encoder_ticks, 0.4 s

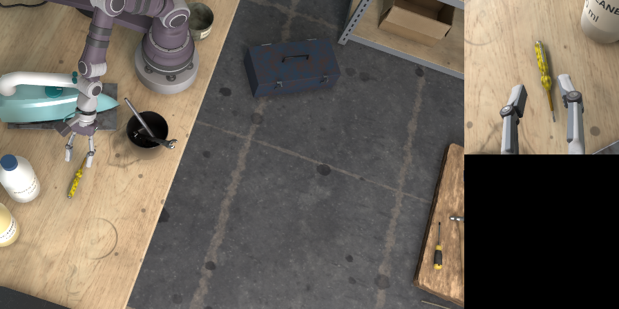R joints 46 46 31 107 4 0 146, 349 -94 73, 57 3 -82, 5 -100 0, 36. Camera 754 199 1282, -41 3 -91, -28 95 16
2577,2577,2401,3266,2091,2050,3711,36

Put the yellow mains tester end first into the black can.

2530,2667,2373,3214,2132,2044,3711,36
